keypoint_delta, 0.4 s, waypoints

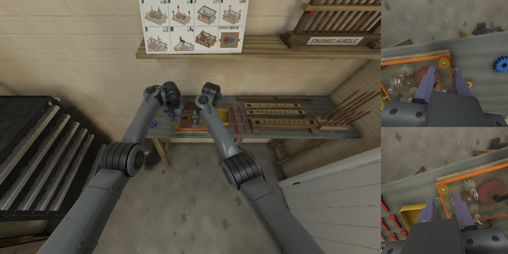R 91 588 445, 0 100 0, -99 0 10, 35. L -86 589 445, 0 100 0, -95 1 33, 35. Base. Head 0 56. Camera 708, 0 83 56, 100 0 0

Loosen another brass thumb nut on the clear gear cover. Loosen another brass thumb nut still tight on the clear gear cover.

R502552498500499501500499501 L501550499500500500500501500 B500500500
